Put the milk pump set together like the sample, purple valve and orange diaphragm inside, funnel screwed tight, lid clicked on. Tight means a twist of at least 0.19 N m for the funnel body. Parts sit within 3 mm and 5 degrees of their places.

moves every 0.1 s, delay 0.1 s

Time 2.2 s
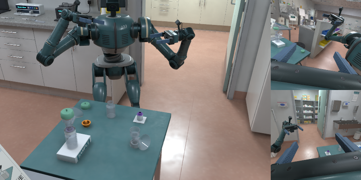C530 R449593596587507451454474415110e362650609 L527617598403507476476501597110e573675653

hold
B501501498
B504505493
B508509487
B512514480
B515518474
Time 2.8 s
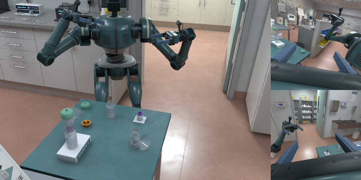C530 R450593595585507448451474416110e362650610 L527617594403507479479501598110e574675649

B519522469
B522525464
B525528459
B527531455
B529533452
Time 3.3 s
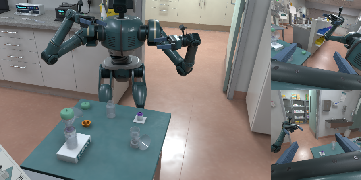C530 R452593587577507437440474424110e367650614 L529617576401508492492501600110e582675626

B530534450
B531534449
B532534448
B532535449
B531534450
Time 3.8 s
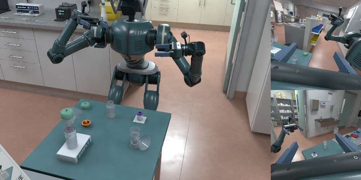C530 R453593576563507423427474437110e375650619 L526617550401508512512501599110e588675589

B529532452
B527530455
B525528459
B522526463
B519522468
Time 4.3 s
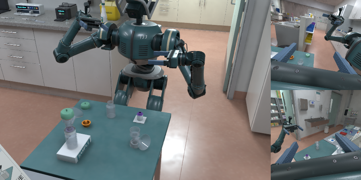C530 R452593566549507413417474451110e383650622 L520617528405507529529501596110e587675554

B516518473
B512514479
B508510485
B505506492
hold
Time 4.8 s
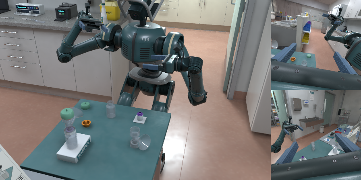C530 R451593562542507409413474458110e387650623 L515617518407507537537501593110e584675536

hold
hold
hold
hold
R510503492502500500460 L496509492504499494460
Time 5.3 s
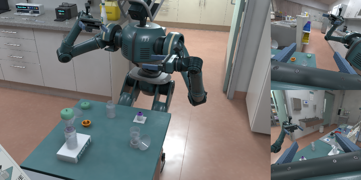C530 R451593561541507409413474458110e388650623 L515617517407507537537501593110e584675535

R520507483505500501460 L492520483508498486460
R530514474509499502460 L490527475512497479460
R536521470511499502460 L488530472515494474500
R539528469513500502460 L488530472516491471500
R538532469514500502460 L490529472516489470500
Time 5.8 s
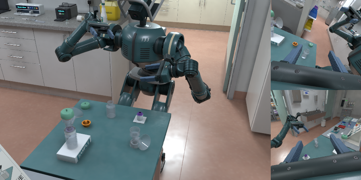C530 R466600550542521412414478454075e391643610 L510630506412532535526470592073e587668530

R536536471514499503465 L491527473515487470500e492476484
R535540472514499503500 L491526475513485471500
R532543474514500502500 L491525476512483472500e491474486
R530545476513500502500 L493524476511481472500e491472487
R528548478513499502500 L494524477510480473500e487475488
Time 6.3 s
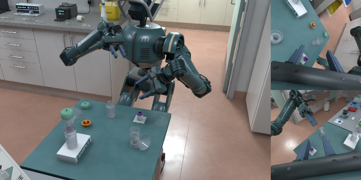C530 R485622534541545421415487448036e404642591 L505644492432568527476444580064e584654522

R526550480512499502500 L493523478508478474500e485475489
R523552481511500502500 L493523478506476474500e484476491
R521554483510500502500 L494523478504476475500e482476492
R518555485510500501500 L495525478502475476500e478481493
R516556487509500501500 L496525478500474477500
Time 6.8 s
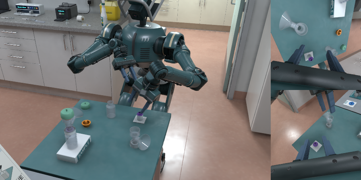C530 R499650524539563433416495446036e415650584 L502658479464592514422462549064e575640516

R514556489507500501500 L496527480499473478500
R511554491506500501500 L496528481497474480500
R507547494505500500500 L496525485496479484500
R505537496503500500500 L497520490496485489500
R503520498 L499512495497492494500
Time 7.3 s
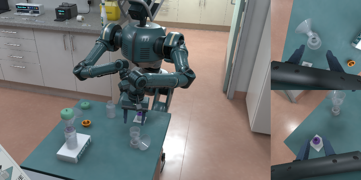C530 R505678519538571441416500445036e422662585 L500672469497600502400497508064e560636514

hold
hold
L500500500
R500501499 L500501499
R504504495 L503506498
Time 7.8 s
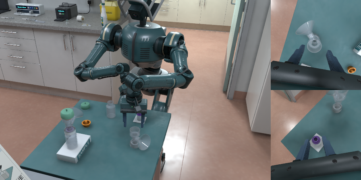C530 R506681519538571441416500445036e422665586 L500674469500600500400500504064e558636514

R509509491 L504511497
R509513491 L503513497
R505514494 L501513498
R502512497 L501511500
R501509499 L500508500
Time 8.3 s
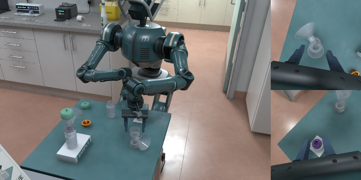C530 R509687515538571441416500445036e426666585 L502680467500600500400500504064e559638515

L500504500
hold
hold
R500500500500500500478 L500500500500500500468
hold
hold
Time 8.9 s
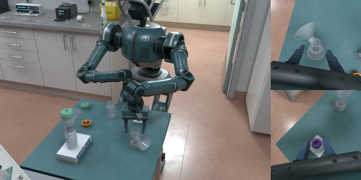C530 R509689515538571441416500445035e426668586 L502681467500600500400500504061e559639515

hold
hold
hold
R500500500500500500494
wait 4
R500488501 L500494500
R499475501500501500500 L500487500
